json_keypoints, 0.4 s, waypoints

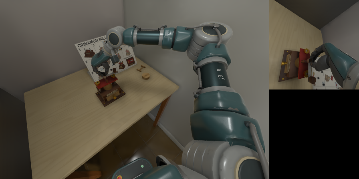R 581 -39 188, 16 -4 -99, 25 97 0, 8, tips 14 32 124, 25 54 125, 8 56 125, -10 43 56, -22 41 51. Base. Camera 122 -34 555, 59 -25 -77, -40 -92 0
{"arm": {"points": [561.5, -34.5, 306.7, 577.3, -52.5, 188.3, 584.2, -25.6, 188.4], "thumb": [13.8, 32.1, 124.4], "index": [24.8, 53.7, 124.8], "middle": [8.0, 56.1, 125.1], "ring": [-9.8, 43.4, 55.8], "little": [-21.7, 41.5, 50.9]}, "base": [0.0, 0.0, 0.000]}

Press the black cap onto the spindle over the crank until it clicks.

{"arm": {"points": [562.3, -34.5, 293.2, 578.1, -49.4, 174.7, 583.1, -30.0, 174.6], "thumb": [18.2, 62.4, 111.9], "index": [21.7, 43.5, 120.2], "middle": [4.6, 39.0, 116.6], "ring": [-9.9, 43.5, 55.5], "little": [-21.0, 40.7, 51.8]}, "base": [-0.1, 0.1, 0.000]}
